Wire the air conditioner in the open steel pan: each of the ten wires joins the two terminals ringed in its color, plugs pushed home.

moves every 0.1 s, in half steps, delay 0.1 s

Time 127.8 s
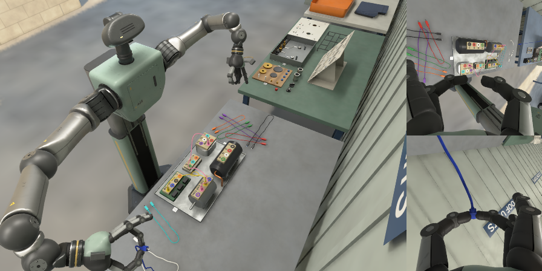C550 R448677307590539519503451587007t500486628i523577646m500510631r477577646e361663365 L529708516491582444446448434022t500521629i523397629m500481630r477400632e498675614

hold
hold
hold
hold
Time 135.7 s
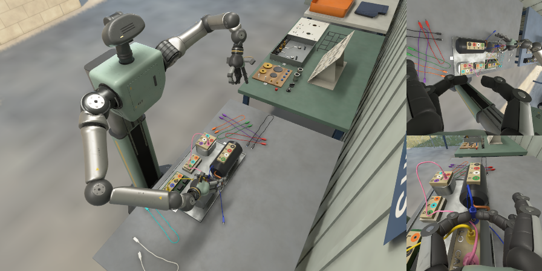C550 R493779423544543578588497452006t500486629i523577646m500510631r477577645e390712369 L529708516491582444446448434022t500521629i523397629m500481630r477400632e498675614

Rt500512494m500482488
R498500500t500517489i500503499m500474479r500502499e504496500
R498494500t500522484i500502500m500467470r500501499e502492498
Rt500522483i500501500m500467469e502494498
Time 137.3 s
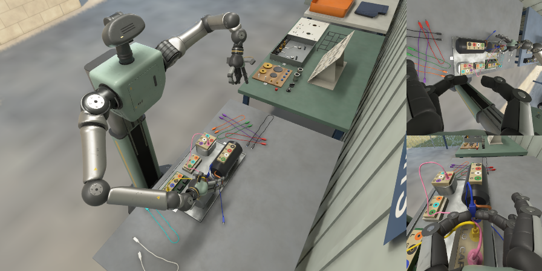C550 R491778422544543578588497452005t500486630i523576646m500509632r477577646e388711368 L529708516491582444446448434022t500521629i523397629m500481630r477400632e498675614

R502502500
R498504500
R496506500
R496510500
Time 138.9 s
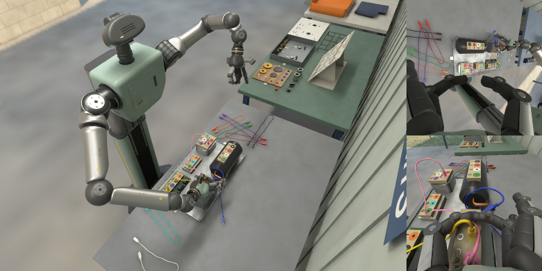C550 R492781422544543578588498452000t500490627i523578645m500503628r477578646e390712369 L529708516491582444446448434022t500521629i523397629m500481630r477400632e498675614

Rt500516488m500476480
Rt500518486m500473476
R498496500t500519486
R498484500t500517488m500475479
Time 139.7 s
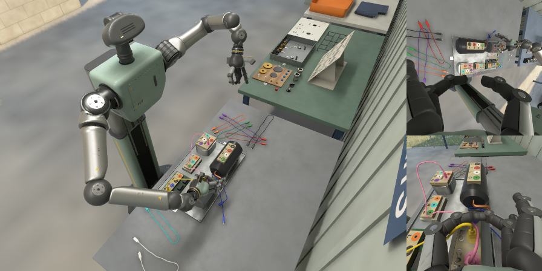C550 R492779422545543578588497452000t500492627i523578645m500503629r477578646e389711368 L529708516491582444446448434022t500521629i523397629m500481630r477400632e498675614

R498488498496500500500t500511492i500502499m500482486r500502499
R500464494488498503500t500503497i500511495m500493494r500511494
R503440488478496507500t500492501i500517490m500509500r500516491
R509424481469494510500t500488503i500518489m500516502r500520487
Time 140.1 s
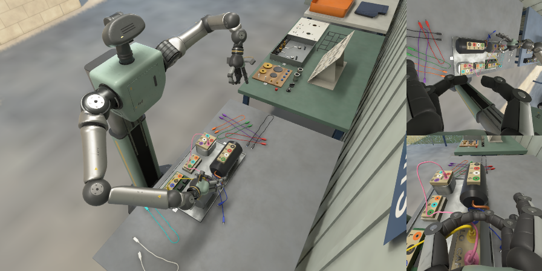C550 R492776422544547577588496452000t500491628i523581644m500503629r477580644e389709367 L529708516491582444446448434022t500521629i523397629m500481630r477400632e498675614

R510430473463494510500t500489502i500513491r500516488
R516450465463494510500t500493501i500510492r500510492
R519476453461492510500
R526492436453492513500e571438510
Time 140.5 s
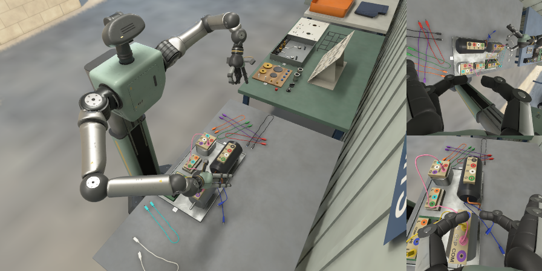C550 R496762414536570561590490458020t500481629i523600631m500518631r477601630e397693365 L529708516491582444446448434022t500521629i523397629m500481630r477400632e498675614

R532500426447492515500i500503497e587432517
R534502422441490515500
R532510426441490515500i500504496
R526522436445492515500
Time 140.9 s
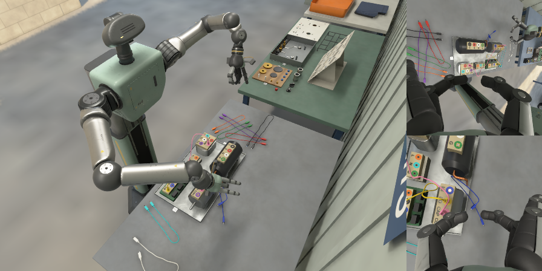C550 R502763399526590535594485468021t500480629i523600632m500519631r477602629e410682368 L529708516491582444446448434022t500521629i523397629m500481630r477400632e498675614

R521540445445492515500i500503498
R516564457443490515500
R510584469441490515500e590514565
R505600482439492518500e595534579 Le504496498
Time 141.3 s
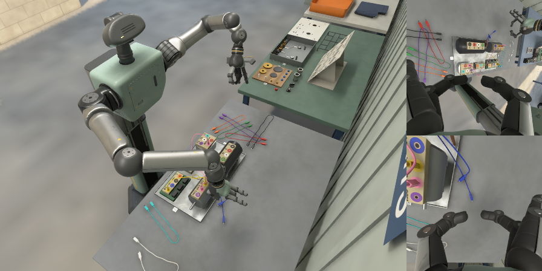C550 R507773385513599493597486483022t500480629i523602630m500519631r477602629e432678381 L529708516491582444446448434022t500521629i523397629m500481630r477400632e498675614

R501604490443492515500e587554585
R500598496453492511500e573566584
R498586496464494508500
R496568498478496503500
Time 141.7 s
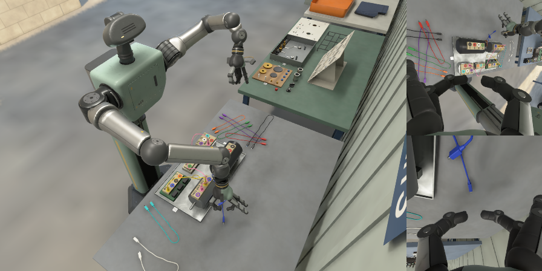C550 R508793382505590456599491493022t500480629i523602629m500519631r477602629e447690398 L530708516491582444446448434022t500521629i523397629m500481630r477400632e498676614

R496546498490498501500
R496524500
hold
hold
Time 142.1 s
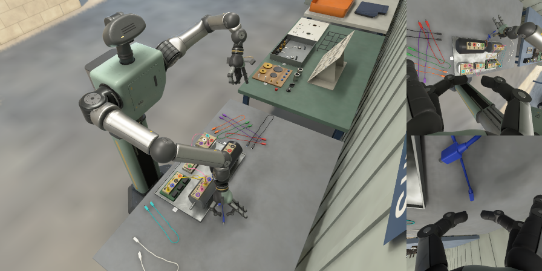C550 R508801381504586450600492494022t500480629i523602629m500519631r477602629e448695402 L529708516491582444446448434022t500521629i523397629m500481630r477400632e498675614

hold
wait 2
R496500500
hold
hold
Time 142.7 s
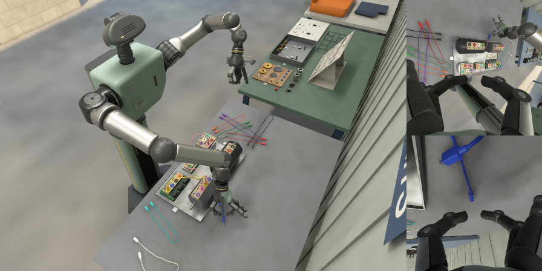C550 R508801381504586450600492495022t500480629i523602629m500519631r477602629e448695402 L529708516491582444446448434022t500521629i523397629m500481630r477400632e498675614

hold
R496508496500498500500
R496518494500496500500
R496526494500496500500
R496530494500496500500
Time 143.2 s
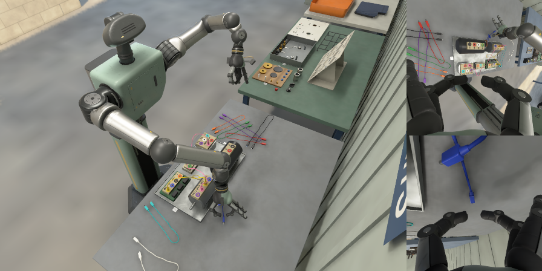C550 R508803381505586450600492496022t500480629i523602629m500519631r477602629e448696402 L529708516491582444446448434022t500521629i523397629m500481630r477400632e498675614

R496530496e499534510
R496530500e499536512
R496524500
R498518500
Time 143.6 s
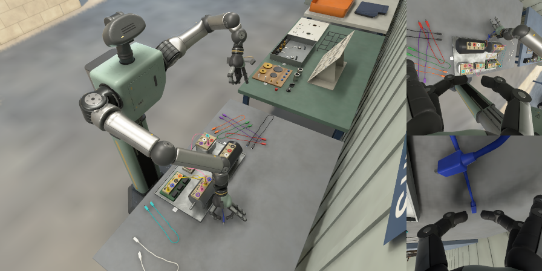C550 R508811380505587450600493498022t500480629i523602629m500519631r477602629e448703404 L529708516491582444446448434022t500521629i523397629m500481630r477400632e498675614

R498512498
R498508500
R498508500
hold
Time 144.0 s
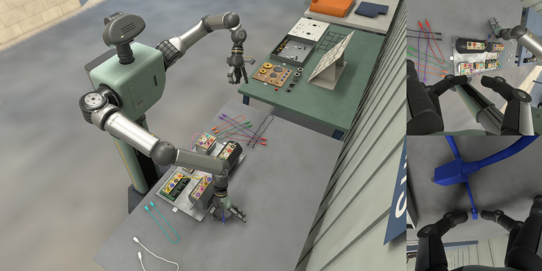C550 R508813380505586450600493498021t500480628i523602629m500519631r477602629e448705405 L529708516491582444446448434022t500521629i523397629m500481630r477400632e498675614

Rt500502501m500496500
Rt500503501m500495499
R498506500500500498500m500495499
Rt500503502m500495500
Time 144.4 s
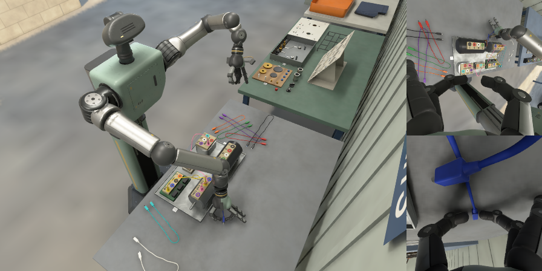C550 R508813380505586450600493498016t500482627i523603629m500515631r477602629e448705405 L529708516491582444446448434022t500521629i523397629m500481630r477400632e498675614

Rt500502502m500495500
Rt500502501m500495500
Rt500502501m500495500
Rt500503501m500498500
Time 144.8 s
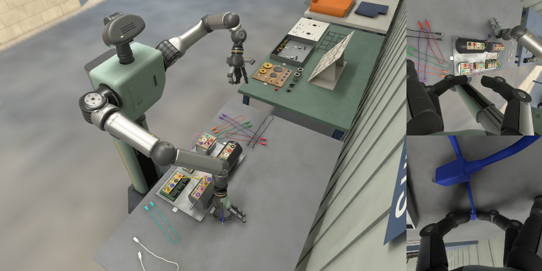C550 R508813380505586450600493498008t500485627i523603629m500510631r477602629e448705405 L529708516491582444446448434022t500521629i523397629m500481630r477400632e498675614

Rt500499501i500499501m500498499
Rt500501500i500494505m500495497r500496503
Rr500494505
Rt500502500i500494505m500495497r500494505
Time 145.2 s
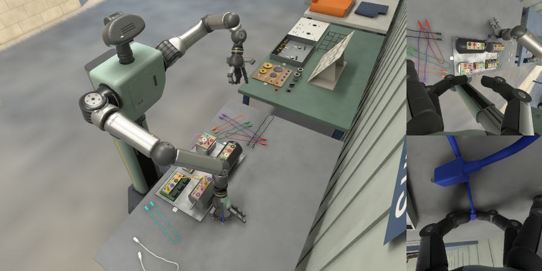C550 R508813380506586450600492498006t500485627i523601630m500509630r477599632e448705404 L529708516491582444446448434022t500521629i523397629m500481630r477400632e498675614

R498504502i500494505r500494505
Ri500494505r500494505
Ri500494505r500493505
hold
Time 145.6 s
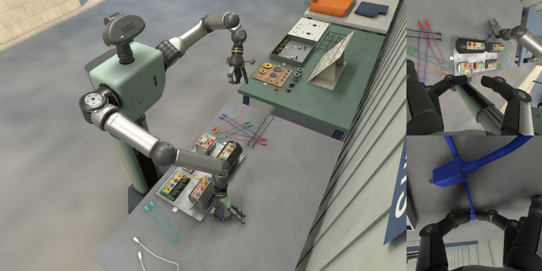C550 R508813380506586450600492498006t500485627i523600631m500509630r477594637e447705404 L529708516491582444446448434022t500521629i523397629m500481630r477400632e498675614

R496494500t500506499i500494505m500490495r500499500
R496476500t500510496m500484490r500499500
R496450498500500502500t500512493i500494505m500480486r500497502
R496424500502498502500t500511494i500493505m500483488r500493504
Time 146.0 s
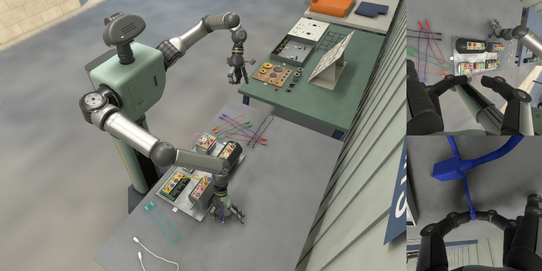C550 R508810380506586450600492498005t500486628i523596635m500508630r477590639e447703403 L530708516491582444446448434022t500521629i523397629m500481630r477400632e498675614

R496406500506494502500t500508496i500493505m500487492r500493504
R496392498508492502500t500506497m500489494e482424459
R498388498510492499500t500508496i500495503m500487493r500495502e478420461
R498388500514494495500t500509495i500497502m500485491r500496502e470424458
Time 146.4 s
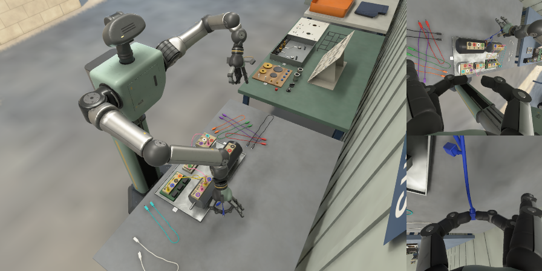C550 R508787380508589455600492503005t500486628i523588640m500508630r477582643e443685392 L529708516491582444446448434022t500521629i523397629m500481630r477400632e498675614

R498388500516496491500t500510494m500483489r500496502
R496390498517496489500t500512493i500498501m500481487
R498386498519498483500t500513493i500499500m500479486
R496388498519498481500e435446458
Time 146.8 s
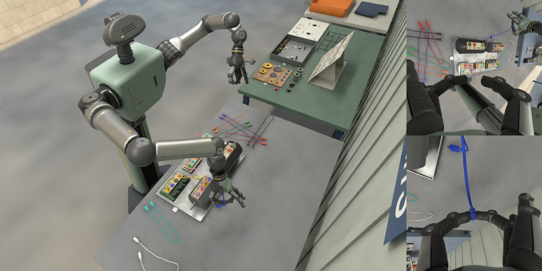C550 R508763380518593467598483504004t500486628i523585642m500508630r477578645e431671381 L529708516491582444446448434022t500521629i523397629m500481630r477400632e498675614

R498388498519500479500t500513492i500498501r500499500e432450462
R498390498519500477500t500511493i500496502m500481487e432460466
R498388500521500475500t500512492m500480486e426468466
R498390500518498473500t500511493m500482488e430474472
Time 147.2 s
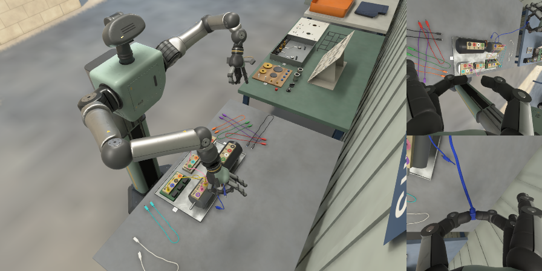C550 R509742381532592478595468502004t500486628i523583643m500508631r477577645e419663375 L529708516491582444446448434022t500521629i523397629m500481630r477400632e498675614

R498388498516498471500t500510494i500497501m500484489
R498388498516500471500t500509495i500497501m500485491
R496388498514500473500t500508495i500497501m500487492r500499500
R496390498510498473500t500506497i500497501m500490494e445484489
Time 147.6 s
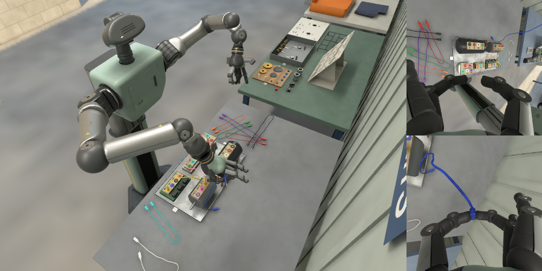C550 R509718381551586490586449497004t500486628i523579645m500508631r477577645e404659369 L529708516491582444446448434022t500521629i523397629m500481630r477400632e498675614

R498394500510498473500e447486491
R498404500511500475500i500499500r500501500e457494492
R496418498511500479500e468494496
R496434498511500483500
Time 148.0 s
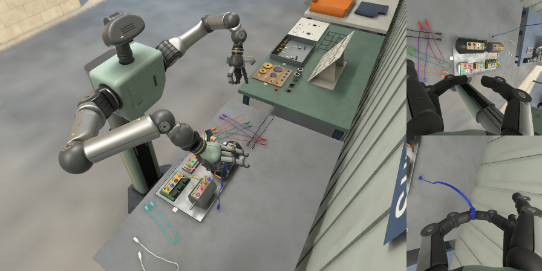C550 R509694381567574498574433492005t500486628i523577645m500508631r477577645e391655367 L529708516491582444446448434022t500521629i523397629m500481630r477400632e498675614

R498454500507500488500
R498482500504500494500
R498496500
hold
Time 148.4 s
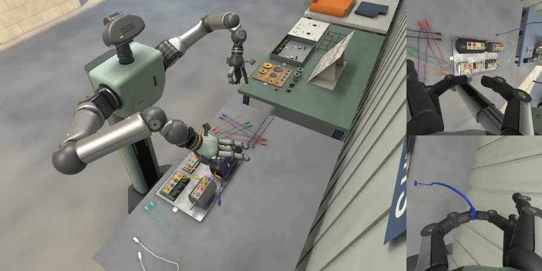C550 R509688381571570500570429490005t500486628i523577645m500508631r477577645e388655366 L529708516491582444446448434022t500521629i523397629m500481630r477400632e498675614

hold
hold
hold
hold
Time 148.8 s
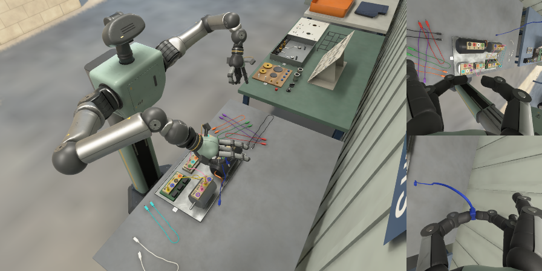C550 R509688381571570500570429490005t500486628i523577645m500508631r477577645e388656366 L529708516491582444446448434022t500521629i523397629m500481630r477400632e498675614

hold
hold
hold
hold
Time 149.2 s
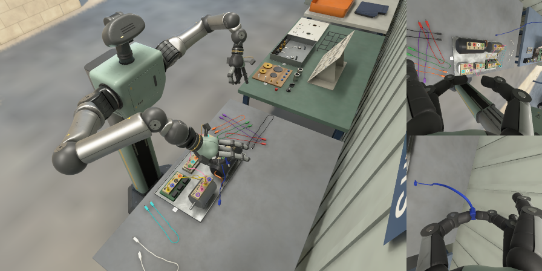C550 R509688381571570500570429490005t500486628i523577645m500508631r477577645e388656366 L529708516491582444446448434022t500521629i523397629m500481630r477400632e498675614

R504496494502502498500
R513496485504506498500
R521502477506508496500
R528506472508508496500
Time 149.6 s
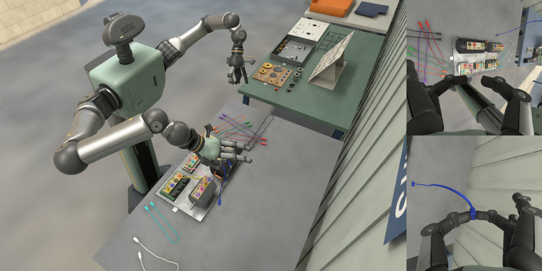C550 R512688379572569500569429487005t500486628i523577645m500508631r477577645e389656366 L529708516491582444446448434022t500521629i523397629m500481630r477400632e498675614

R530508468510510495500
R530506468510510493500
R534504466512512493500
R536502464512514493500
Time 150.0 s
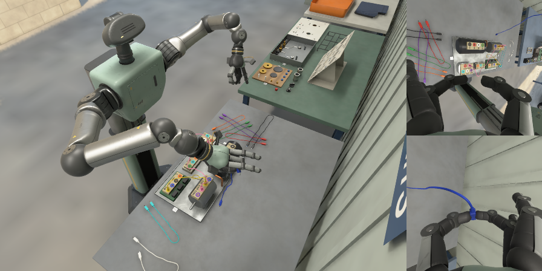C550 R519690372575567499565427477005t500486628i523577645m500508631r477577645e393658366 L529708516491582444446448434022t500521629i523397629m500481630r477400632e498675614

R536510462512512493500e528508504
R534520462514512495500
R526526468516512497500
R519530479516510499500
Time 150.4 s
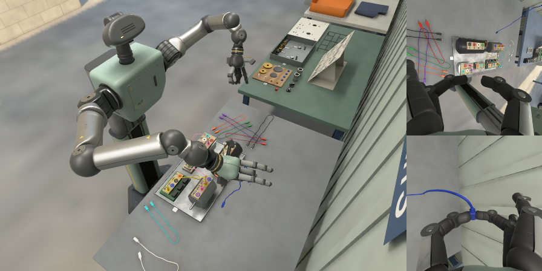C550 R528693364576565499560429463005t500486628i523577645m500508631r477577645e399661367 L529708516491582444446448434022t500521629i523397629m500481630r477400632e498676614

R509532485516510503500
R502532494516508505500
R486536507516504507500
R471538516517500511500
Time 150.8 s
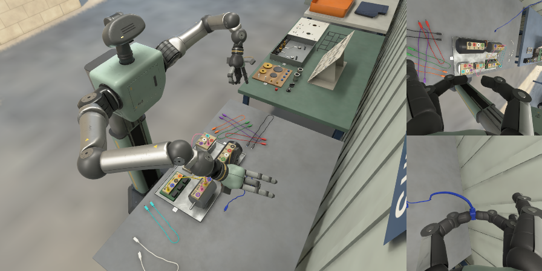C550 R530701362575567503559436451005t500486628i523577645m500508631r477577645e402664367 L529708516491582444446448434022t500521629i523397629m500481630r477400632e498676614

R457542526517498515500
R452544539519498517500
R451548549521496521500t500506496i500501500m500491495e496504498
R451552557523496525500
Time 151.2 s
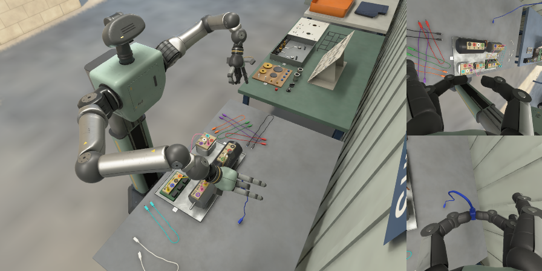C550 R521710369566574512566450444005t500486628i523577645m500508631r477577645e400668366 L529708516491582444446448434022t500521629i523397629m500481630r477400632e498676614

R450556569526494529500
R450562577528494530500
R450558577528494530500t500507496m500489494
R450558577526494529500t500506496m500490495
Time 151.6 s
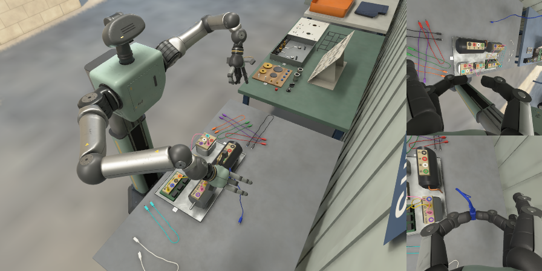C550 R511723384549582529576477439005t500486628i523578645m500508631r477577645e400670366 L529708516491582444446448434022t500521629i523397629m500481630r477400632e498676614

R456560577525494517500t500507496m500489494
R459568584526494506500t500506496m500491495e479550489
R463572586528494500500t500507496m500489494e475558489
R471570580528494498500e480562497
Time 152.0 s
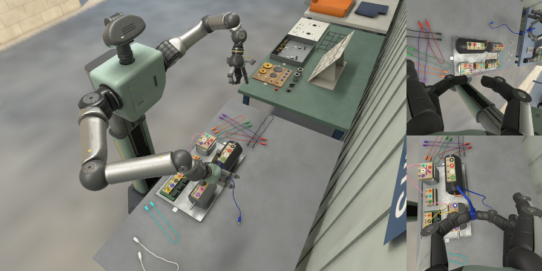C550 R501737402538580547580497440005t500486628i523578645m500508631r477577645e399678365 L529708516491582444446448434022t500521629i523397629m500481630r477400632e498676614

R476576569526494499500t500508495m500487493e486560501
R481576557522496497500t500510494m500485491
R485574549518498491500t500509494i500499500m500487492
R485572545515498485500t500506496m500491495r500499500
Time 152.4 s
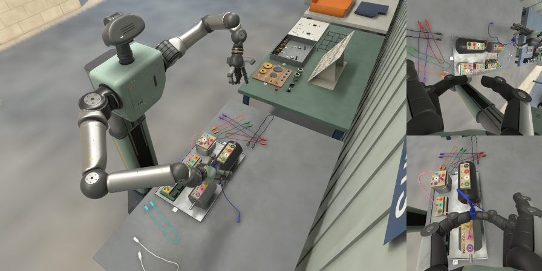C550 R497756418538568562582506443005t500486628i523578645m500508631r477577645e394694365 L529708516491582444446448434022t500521629i523397629m500481630r477400632e498675614

R486556537513500481500t500507495m500489493
R486546531511500479500t500506496m500491495
R489540519509500479500r500501500
R491544513509500481500
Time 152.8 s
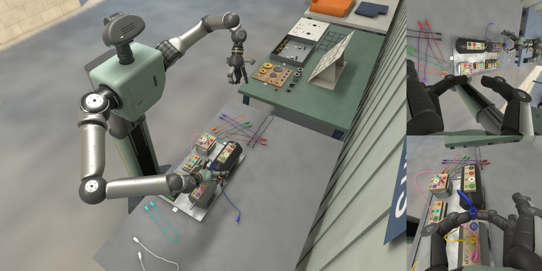C550 R495766424546558568583500444005t500486628i523577645m500508631r477576645e389702366 L529708516491582444446448434022t500521629i523397629m500481630r477400632e498675614

R496540506507500490500i500501500
R498530502
R498516502
hold
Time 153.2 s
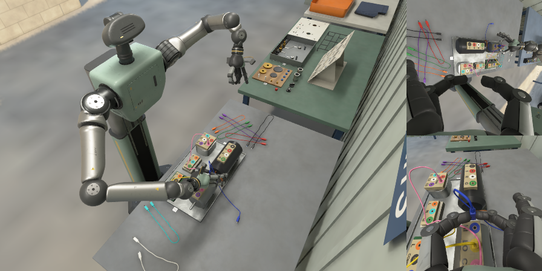C550 R494774426549552570583497444005t500486628i523578645m500508631r477578645e387709367 L529708516491582444446448434022t500521629i523397629m500481630r477400632e498675614

hold
hold
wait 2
R498496498
hold
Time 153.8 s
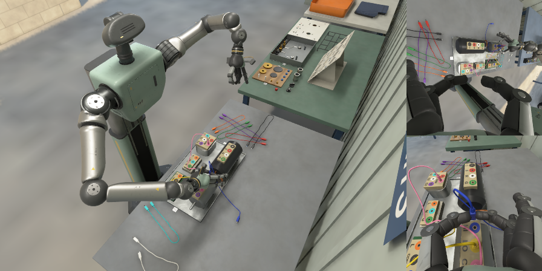C550 R494774426549552570583497444005t500486628i523578645m500508631r477578645e387709367 L529708516491582444446448434022t500521629i523397629m500481630r477400632e498675614

hold
hold
R494502496502500498500t500509495i500501500m500486492r500501499
R491506490504500496500t500510493m500484490
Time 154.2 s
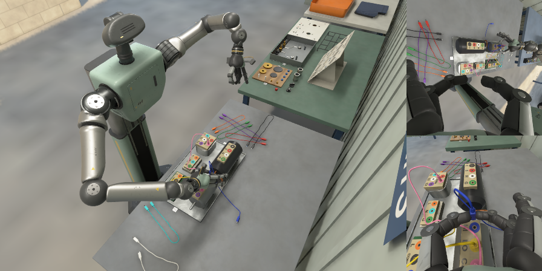C550 R494773425549552570583497444005t500486628i523578645m500508631r477578645e387709367 L529708516491582444446448434022t500521629i523397629m500481630r477400632e498675614

R489506489504500496500t500511493m500483489
R489506489504500498500i500499500
R491512490504500498500m500483490r500500501e500500500
R496518494
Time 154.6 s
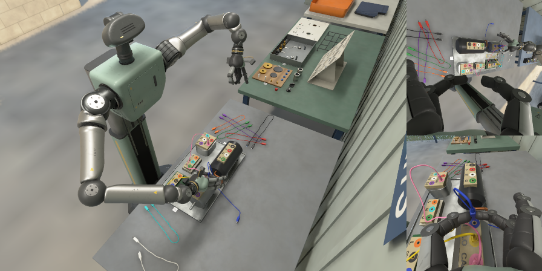C550 R493775423550549572583497444004t500486628i523578645m500508631r477578644e385710367 L529708516491582444446448434022t500521629i523397629m500481630r477400632e498675614

R498514498
R498510500
R498508500
R496510500
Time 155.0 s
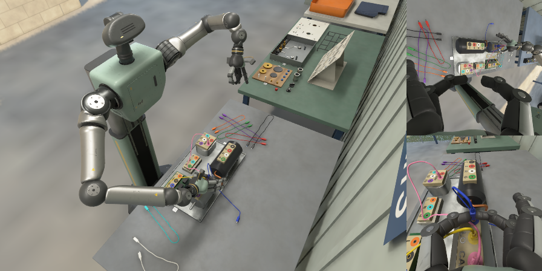C550 R493778423550548572583497444004t500486628i523578645m500508631r477578645e386711368 L529708516491582444446448434022t500521629i523397629m500481630r477400632e498675614

R496512502t500511494m500482487r500501499
R498514502
R498512500t500513493m500478485r500500499
Rt500515491m500475482r500499500
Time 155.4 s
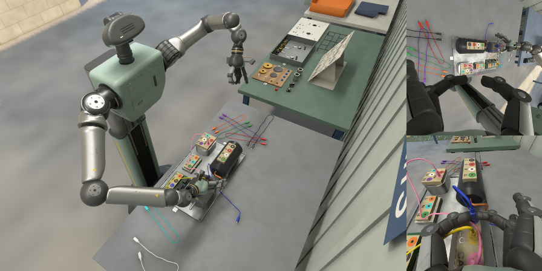C550 R493780423550548572583496444004t500486628i523578645m500508631r477579645e386712368 L529708516491582444446448434022t500521629i523397629m500481630r477400632e498675614

Rt500517489m500473478
Rt500519487m500470475
Rt500521485m500468471
hold
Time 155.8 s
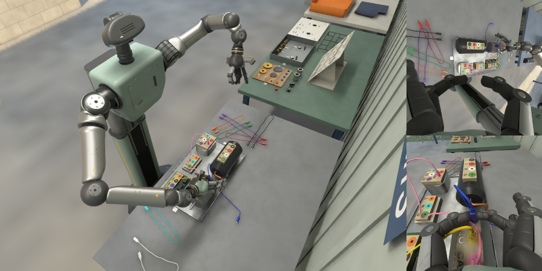C550 R493780423550548572583497445004t500486628i523578645m500508631r477578645e386712368 L529708516491582444446448434022t500521629i523397629m500481630r477400632e498675614

R496500500t500519487m500471475
R496496498t500518489m500472478
R502496496t500517489m500473479
R506496496t500513492i500498501m500477484r500498501
Rt500510494i500497501m500482488r500497502
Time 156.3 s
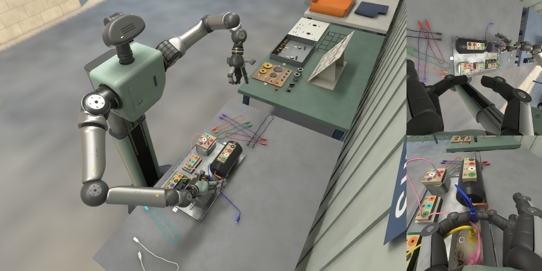C550 R493780423550548572583497445004t500486629i523578645m500508631r477578645e386712368 L529708516491582444446448434022t500521629i523397629m500481630r477400632e498675614

R504496496t500512493i500498501m500481487r500498501
Rm500480486r500499500
Rt500514491i500501500m500478484r500501499
Rt500515491m500477483
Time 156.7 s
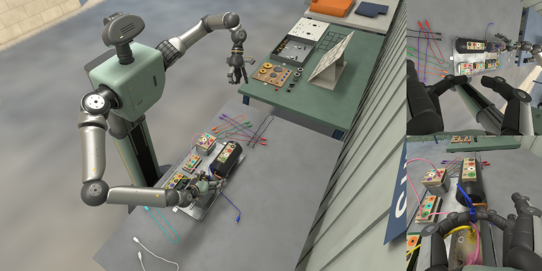C550 R493780422550548572583497445004t500486629i523576646m500508632r477575646e387712368 L529708516491582444446448434022t500521629i523397629m500481630r477400632e498675614

R502498498t500518488i500502499m500473478r500503499
R498498500t500523483m500468469
R494502502m500467468
R496510502t500523482
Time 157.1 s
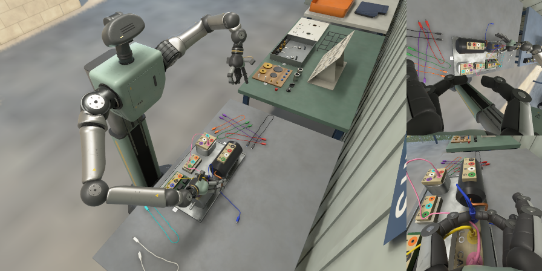C550 R493780423550548572583497444004t500486629i523578645m500508631r477578645e386712368 L529708516491582444446448434022t500521629i523397629m500481630r477400632e498675614

R496518502t500521484m500468471r500499500
R496520500t500523482m500466467
R496522500
R496516500
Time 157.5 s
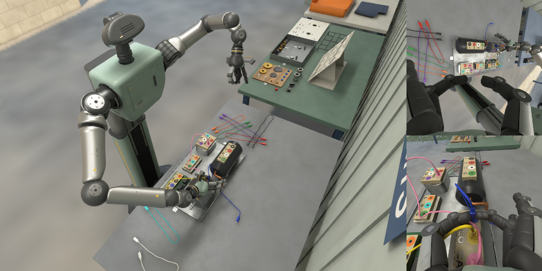C550 R493782423550548572583496444004t500487629i523578645m500508631r477577645e387713368 L529708516491582444446448434022t500521629i523397629m500481630r477400632e498675614

hold
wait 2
R496506500
R496500500t500523483m500466468r500501500
Rt500517488i500506497m500474478r500507497
